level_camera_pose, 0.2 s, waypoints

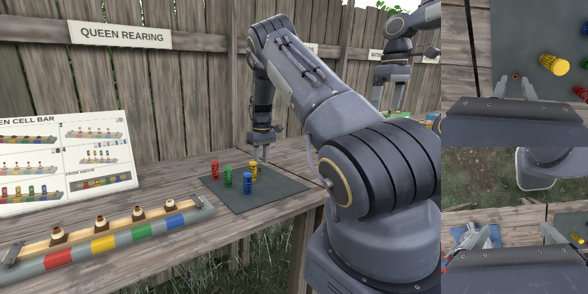R 529 74 674, 0 100 0, -89 0 -46, 110. L 154 291 779, 0 100 -1, -89 0 -46, 32. Base. Camera 339, -1 28 96, 100 3 0
R632519418500600500411500454110 L538573445500600499411500454032 B500500500

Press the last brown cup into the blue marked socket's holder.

L538573445500600500411500454032
